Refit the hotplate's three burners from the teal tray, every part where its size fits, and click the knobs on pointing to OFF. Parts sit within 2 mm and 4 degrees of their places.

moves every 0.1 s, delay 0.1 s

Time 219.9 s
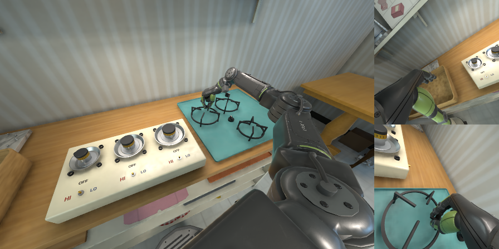C543 R531608407498600501407498537003t515536625i524554626m507554626r490540566l479539559e583561331 L380518241500600501551501414096t515512623i521394624m504394625r487393622l472396602e402513158 E468543

Rt509551465i493474485m498477483r500500497
Rt510553459i495472483m497475482l501500497
Rr500500497
Rr500500497l501501497
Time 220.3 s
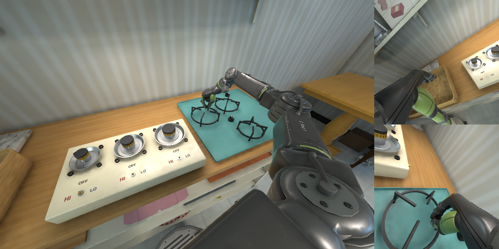C543 R532608407498600501407498537000t515539624i523553625m506553625r490540563l479539557e583561331 L380518241500600501551501414096t515512623i521394624m504394625r487393622l472396602e401513158 E468543

Rt509552460
Rr500500497l500500498
R500494499l500500498
R499486498i494473484r499501497l500500498
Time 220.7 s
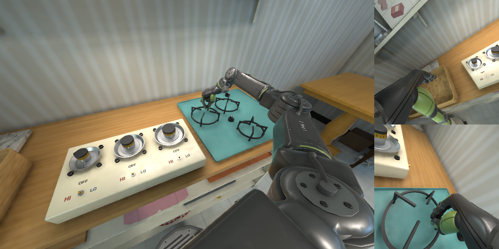C543 R531608407498600501407498537000t515539624i523553625m506553625r491540560l479540554e583561331 L380518241500600501551501414096t515512623i521394624m504394625r487393622l472396602e401513158 E468543

R496471495
R492455490499500501500
R486446484498501501500r500501498l500501499
R480445479497501501500e502481499 Le500499500
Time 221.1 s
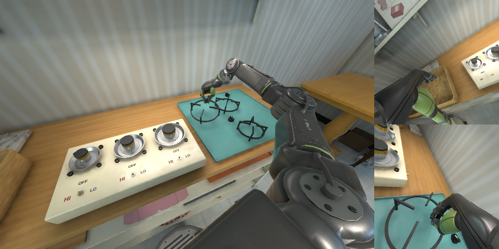C543 R529594404498600500407498537000t515539624i523553625m506553624r490541558l479540552e584558330 L380518241500600500551501414096t515512623i521394624m504394625r487393622l472396602e401513158 E468543

R474450472497500502500e501482500
R468457466497500502500
R464469461497500502500r500502499l500501499
R461482458497501502500
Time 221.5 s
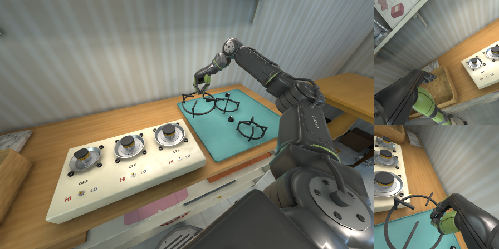C543 R517575391495600496408497538000t515539624i523553625m506553624r490542556l478541551e585551330 L380519241500600501551501414096t515512623i521394624m504394625r487393622l472396602e401514158 E468543

R458492455497501502500
R458499454497500502500e498499501
R459506456496500502500e496499502
R459514456496501503500e493502504
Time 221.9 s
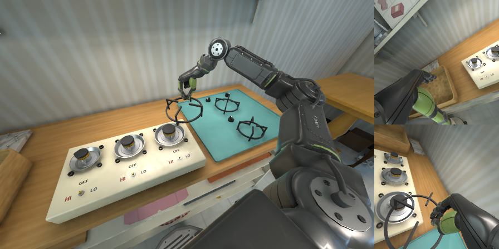C543 R498573372493599493408496539000t515539624i523553625m506553624r490543555l478542551e585550330 L380519241500600501551501414096t515512623i521394624m504394625r487393622l472396602e402514158 E468543

R467522464497501503500e495505503
R478528475498500502500
R489527486498500501500
R496521494
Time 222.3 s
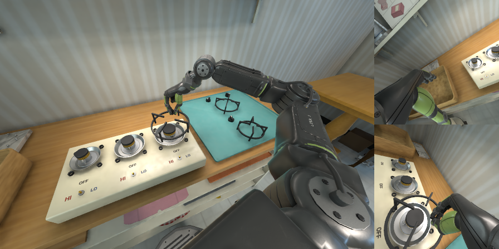C543 R485583359490599489408495539000t515539624i523553625m506553624r490543555l478542551e583552332 L380518241500600501551501414096t515512623i521394624m504394625r487393622l472396602e402513158 E468543

R500510499
R501503500
hold
hold
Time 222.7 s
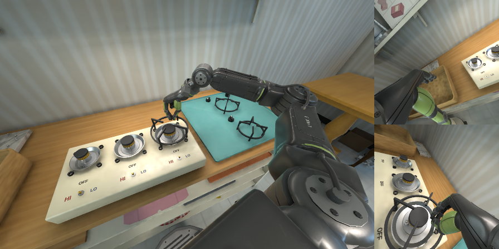C543 R484588358490599489408495540000t515539624i523553625m506553624r490543555l478542551e583554331 L380518241500600501551501414096t515512623i521394624m504394625r487393622l472396602e402513158 E468543

hold
hold
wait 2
R501499500495500503500
R501501501492501505500
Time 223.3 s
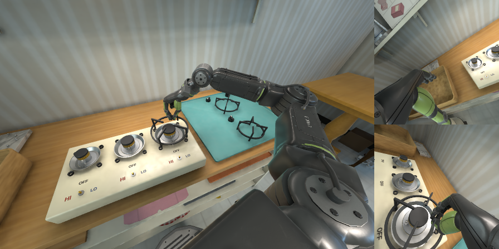C543 R484588358490599488408495539000t514539624i523553625m506553624r490543555l478542551e583554331 L380518241500600501551501414096t515512623i521394624m504394625r487393622l472396602e402513158 E468543

R501502501494501503500
R501501500
R501501499
R501503499
